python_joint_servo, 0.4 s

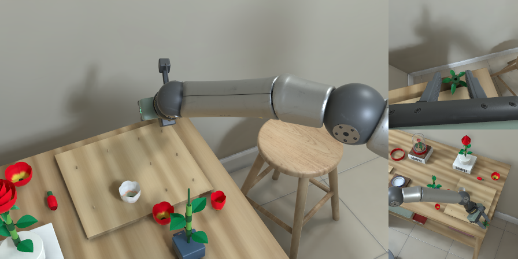R joints 52 72 -7 43 141 -37 73, 443 -733 35, -7 -69 -72, -99 14 -3, 44. Torso joints 485. Base. Camera 764 122 849, -32 -64 -69, -90 44 1
arm.servo_j([0.901, 1.262, -0.123, 0.754, 2.468, -0.654, 1.269])
arm.gripper.move(0.044)
torso.move(0.485)
base.move(0.000, 0.000, 0.000)

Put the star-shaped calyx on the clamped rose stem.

arm.servo_j([0.870, 0.969, -0.089, 1.155, 2.319, -0.484, 1.293])
arm.gripper.move(0.039)
